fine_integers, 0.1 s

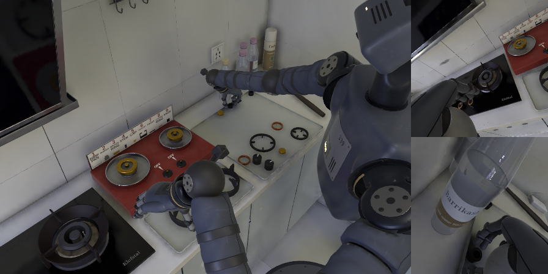R 375 -724 24, 0 0 -100, -75 -66 0, 32, tips 15 23 124, 24 70 125, 6 71 125, -10 40 66, -22 39 59. L 494 150 365, 0 0 -100, -91 41 0, 96, tips 15 12 123, 21 -106 124, 4 -106 125, -13 -107 122, -28 -104 102. Base. Camera 357 603 1026, 8 -73 -67, -100 -8 -3
37521,-72427,2384,-28570,12981,30,3207,1481,2330,12436,2381,7015,12522,631,7058,12511,-973,4042,6570,-2163,3939,5927,49437,15023,36473,-17088,26330,-44,9600,1512,1200,12309,2107,-10567,12423,401,-10621,12529,-1251,-10689,12155,-2812,-10439,10220,0,0,0

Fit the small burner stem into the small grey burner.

37429,-72444,2371,-28588,12982,23,3204,1502,2358,12416,2379,6997,12486,629,7075,12517,-974,4044,6578,-2146,3939,5935,49399,15045,36482,-17088,26329,-46,9600,1512,1198,12309,2107,-10567,12423,401,-10621,12529,-1251,-10689,12155,-2812,-10439,10220,2,-1,-1
